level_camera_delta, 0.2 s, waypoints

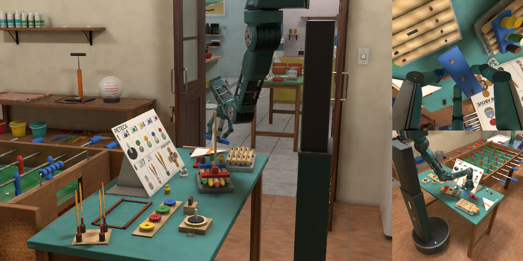R 93 525 2048, -26 96 -10, -85 -27 -44, 44, tips 0 -27 150, 33 19 153, -22 13 151. Base. Camera 668, 0 23 97, 100 1 0

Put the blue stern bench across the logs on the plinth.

R549526492501508485485t500505498i482489494m508495497 B500500500
